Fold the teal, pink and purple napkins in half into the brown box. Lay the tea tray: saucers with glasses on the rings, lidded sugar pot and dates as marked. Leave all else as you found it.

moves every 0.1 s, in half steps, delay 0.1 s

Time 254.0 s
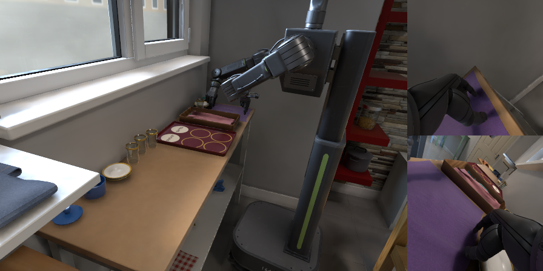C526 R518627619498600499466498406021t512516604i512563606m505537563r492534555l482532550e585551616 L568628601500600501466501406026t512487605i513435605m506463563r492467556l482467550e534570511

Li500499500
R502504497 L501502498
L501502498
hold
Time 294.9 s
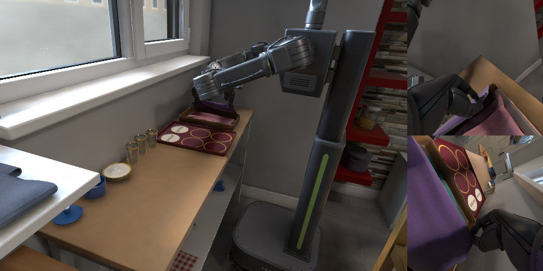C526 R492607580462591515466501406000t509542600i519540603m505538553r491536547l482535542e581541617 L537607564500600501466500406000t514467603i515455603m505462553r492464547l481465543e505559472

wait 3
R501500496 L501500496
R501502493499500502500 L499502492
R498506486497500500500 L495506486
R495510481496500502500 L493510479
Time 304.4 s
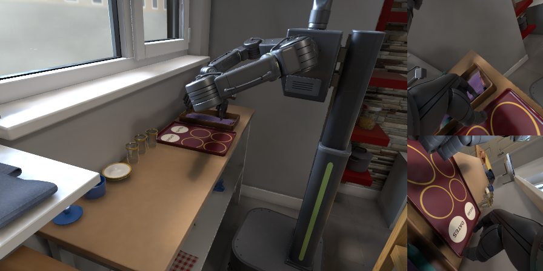C526 R484607543462592514465500406021t513516605i513563606m505536563r492534556l482533550e566536592 L525608524500600500465500406021t513484605i513437606m505463563r492466555l482467550e501554430

R518496529494516498500 L481492472500494500500
R524494544491524495500t500502500i500498500 L470490457500490500500
R530492559488532496500t500501500i500499500 L460486441500488500500
R537490569485538493500e545476540 L451484429500486500500
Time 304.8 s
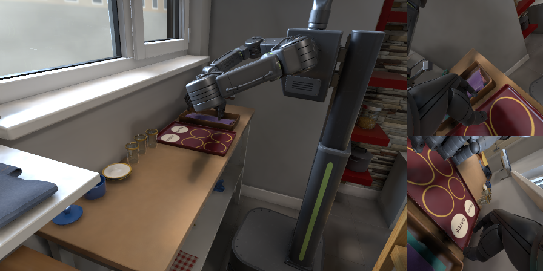C526 R488606550466593514453496412019t513517605i513562606m505536563r492534556l482533550e570534596 L520606517500600500470500405021t513484605i513437606m505463563r492466555l482467550e502552424

R539490576485542493500t500501500i500499500e549470541 L448482424500486500500
R541490580483544492500e551474539 L445482421500484500500
R541490580483544492500t500506499i500494499m500500499e556478539 L445482421500484500500
R541490580483544492500t500501500i500499500m500501500e557484537 L443482420500484500500
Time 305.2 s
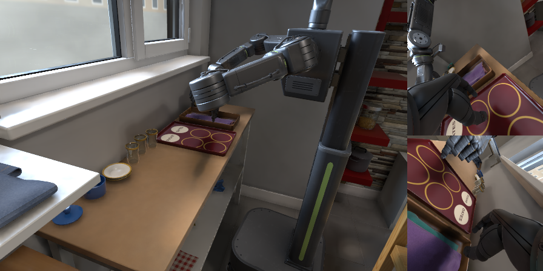C526 R493605561472595513436492423017t513518604i513560605m505536562r492534556l482533550e578530602 L512604507500600501477501403021t513484605i513437606m505463563r492466555l482467550e505547411

R543490582483544492500t500505499i500495499m500500499e557490534 L443482420499486502500
R543492582483544492500t500499500i500501500m500500501e563494534 L443482420499486502500
R541492580483544492500e562498531 L443480420497484500500
R540492582483544492500e556500526 L445482421498484499500
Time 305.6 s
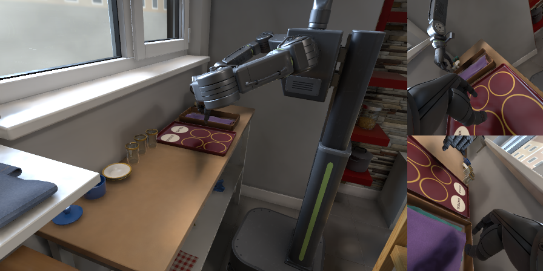C526 R500604575480597509418488444015t513520604i513559605m505536563r492534556l482533550e587528608 L502601493500600500486500401021t513484605i513437606m505463563r492466555l482467550e510541400

R535496583483544492500t500504499i500495499m500500499 L448484424498484499500
R528496585486544492500t500501500i500499500m500501500 L451484426500484500500
R521500587489546491500t500502500i500498500 L453486430500484500500
R515504588492546491500t500507499i500494499m500500498r500500498l500500498 L454488432500484500500
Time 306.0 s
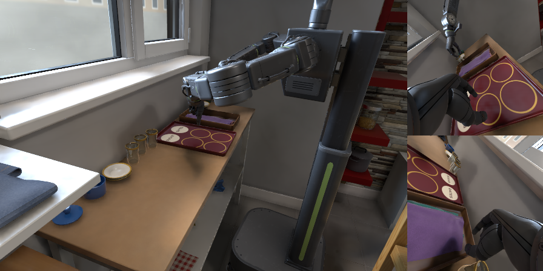C526 R504603586485599506408488462013t513521604i513557605m505537562r492534556l482533550e595529611 L495599483500600500493500400021t513484605i513437606m505463563r492466555l482467550e516537392

R511506590492546491500t500499500i499500500m500499500r500501500l500499500 L458490434500486500500
R507508589493546492500t500503500i500497500m500500499r500500499 L459490432499486502500
R506508591493548492500t500498501i500501501m500500501r500500501l500500501 L459490432499486502500
R506508591493548492500t500501500i500499500 L460490434499484502500
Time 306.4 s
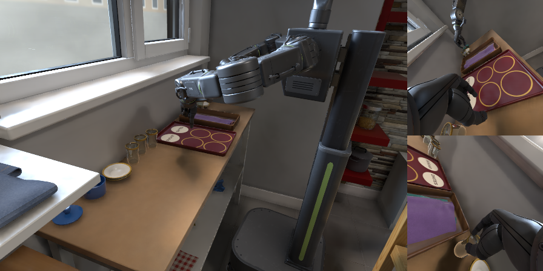C526 R505604600491599505401492486008t513524604i513554605m505536561r492534555l482533550e598530612 L488597473500600500501500400021t513484605i513437606m505463563r492466555l482467550e521533387

R507508592492546491500t501507498i501493498m500500499r500500499l500501499e496502499 L460490434500484500500
R506510591493546492500t500501500i500499500m500500501r500500501l501500500 L461490436500484500500
R500514588493544492500t500503500i500497500m500501500r500500499l501500500 L459490435500486500500
R493522583496544492500t499497501i499503501m500500501r500500501l500500501 L461490436500486500500
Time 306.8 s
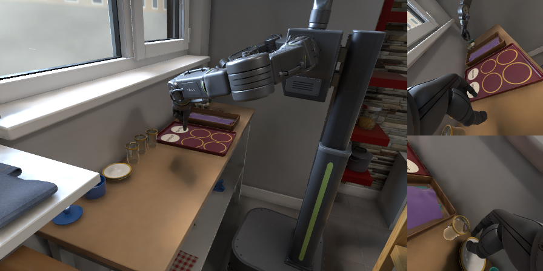C526 R506606614497600502401496511005t513527603i513552605m505536562r492534555l483533550e598531612 L482596463500600500509500400021t513484605i513437606m505463563r492466555l482467550e525531384

R485536575495538494500t500500501i500499500 L462490435500488500500
R475550564498534496500t500506499i501493498m500500499r500500499l500500499 L465490437500488500500
R472558549498526499500t500501500i500499500m499500500r500501500l500499500 L471490447
R471562533500518500500t501506498i501495498m500500499r500500499l500500499 L478492457500492500500
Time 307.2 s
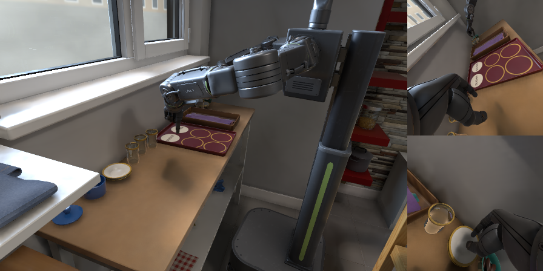C526 R502614625500600499405500531001t513529604i514548604m505537562r492534555l482533550e592535609 L475595453500600501516501401021t513484605i513437606m505463563r492466555l482467550e528529381

R480556520t499497501i499504501m500500501r500500501l500500501 L486494469
R490548510503506500500 L493496479
R496534505
R502524501 L499498494
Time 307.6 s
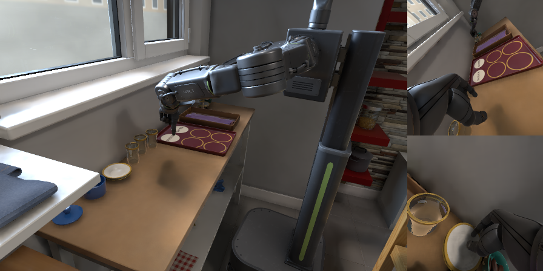C526 R500621627500600500406500534004t512527604i513551605m505537562r492534556l482533550e586541606 L474594450500600501517501402021t513484605i513437606m505463563r492466555l482467550e529528380

Rt500499500
R501506498
hold
hold
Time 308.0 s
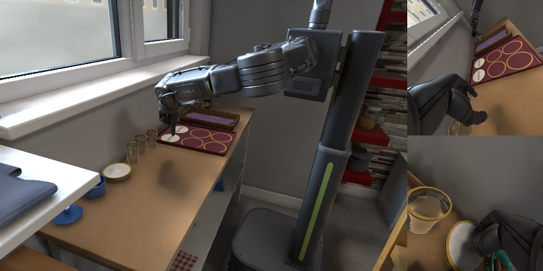C526 R500623627500600500406500535005t512526604i513551605m505537563r492534556l482533550e586542605 L474594449500600501517501402021t513484605i513437606m505463563r492466555l482467550e529528380

L503498500
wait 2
R503500500
R503502500
R503506500
R503508500
R503510500
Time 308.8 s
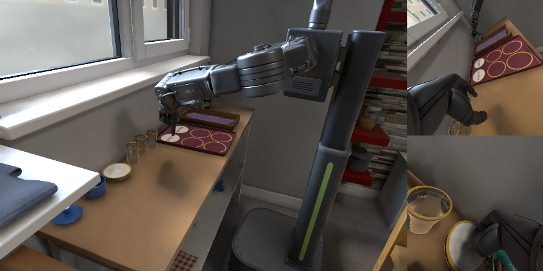C526 R500624627500600500406500535005t512526604i513551605m505537563r492534556l482533550e585543605 L474594449500600501517501402021t513484605i513437606m505463563r492466555l482467550e529528380

R503510500
R501508498
R501508498
R503508500
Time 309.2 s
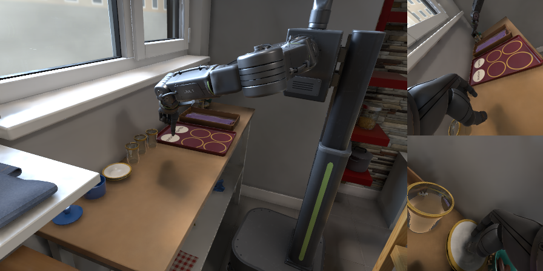C526 R500625627500600500406500535005t512526604i513551605m505537563r492534556l482533550e585544604 L474594449500600501517501402021t513484605i513437606m505463563r492466555l482467550e529528380

R503510500
R503510500
R503508500
R503498500t501502500
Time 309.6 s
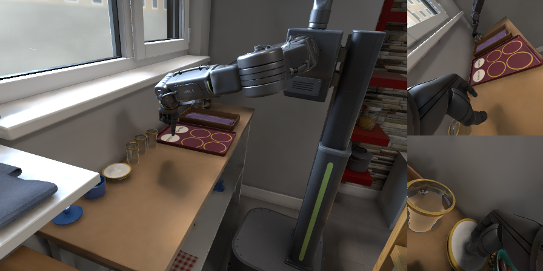C526 R500626627500600501406500535005t512526604i513551605m505537563r492534556l482533550e584545604 L474594449500600501517501402021t513484605i513437606m505463563r492466555l482467550e529528380

Rt501508498i501494498m500500499r500500499l500500499
Rt502514496i502488496m500500497r500500497l501500498
Rt502516495i503486495
Rt501511496m500500497l501500498
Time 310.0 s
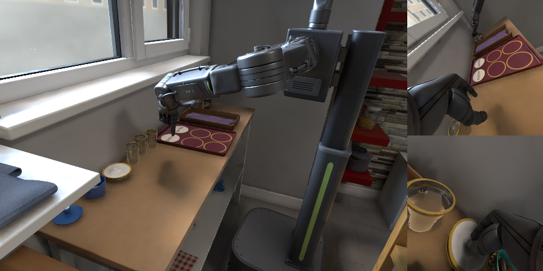C526 R500626627500600500406500535000t514535602i515544603m505537560r492534554l483533549e585545604 L473594449500600501517500402021t513484605i513437606m505463563r492466555l482467550e529528380

Rm500500497r500500498l500500498
Rt499491502i498508502m500500503r500500502l500500502
R501502498t499490502r500500502l500500502
Rt499492502
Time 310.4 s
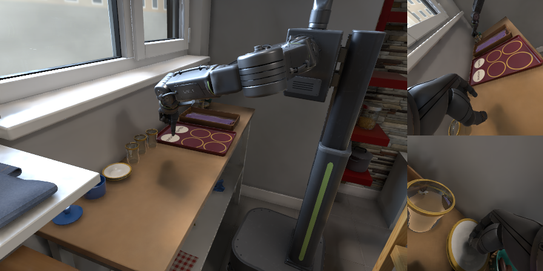C526 R500626627500600500406500535000t513533603i515547604m505537560r492534554l482533549e585544604 L474594449500600501517501402021t513484605i513437606m505463563r492466555l482467550e529528380

Rt500496501i499503501r500500501l500500501
R506502499i499502501
R507504498
R512502497t500498501
